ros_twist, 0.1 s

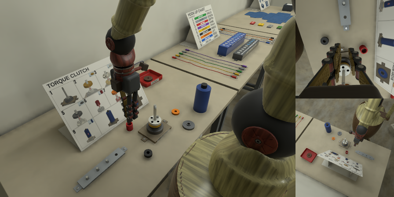R 434 -10 173, 0 -1 -100, 100 -7 0, 18. Base. Camera 31 339 638, 53 -60 -60, -76 -65 -2

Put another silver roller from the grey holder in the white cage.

twist: {linear: {x: 0.020, y: 0.186, z: -0.136}, angular: {x: 0.02, y: -0.01, z: -0.45}}
gripper: {position: 0.018}
cmd_vel: {linear: {x: 0.000, y: 0.000}, angular: {z: 0.00}}
